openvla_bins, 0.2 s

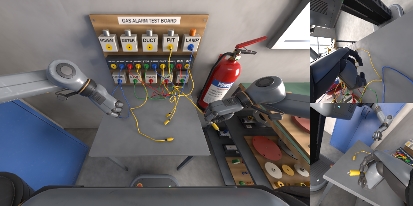R 250 87 464, -16 69 70, -99 -11 -12, 0, tips 16 38 107, 24 52 109, 6 44 70, -13 41 63. L -171 15 478, 24 9 97, -67 -71 23, 9, tips 17 -28 108, 26 -64 109, 6 -44 75, -13 -40 67. Base. Head 0 50. Camera 1282, 0 -65 -76

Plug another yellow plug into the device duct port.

128 128 128 128 128 128 1 128 128 128 128 128 128 128 128 128 128 128 128 169 134 140 118 153 120 24 128 128 128 128 128 128 128 128 128 128 128 128 128 128 128 128 128
